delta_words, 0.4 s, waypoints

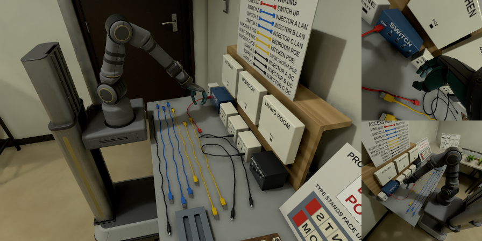R 51 597 994, 2 99 -12, 100 -2 1, 20, tips 13 23 104, 20 56 105, 5 56 105. Base. Camera 1455, -4 58 82, 100 7 0

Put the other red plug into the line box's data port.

R left 1 near 15 tipnear 1 ccw 5 tipleft 1t500499500i500500500m500500500 B500500500
